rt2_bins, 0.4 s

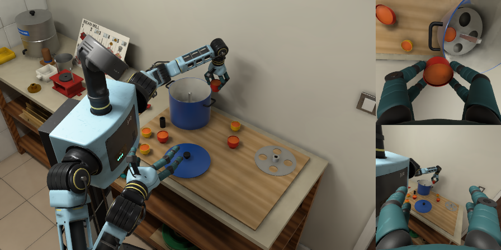R 292 -118 592, -7 99 -10, 96 10 28, 112, tips 19 -66 131, 19 66 131, -19 66 131, -19 -66 131. L 226 724 265, -6 15 -99, -97 23 9, 42, tips 19 28 130, 19 -30 131, -19 -28 131, -19 28 131. Base. Camera 633 -779 1363, -26 70 -66, 94 35 0

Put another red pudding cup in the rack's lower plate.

0 128 129 128 128 128 128 0 128 128 128 128 128 128 128 128 128 128 128 128 128 128 128 128 128 128 193 128 128 128 128 128 128 128 128 128 128 128 128 52 153 128
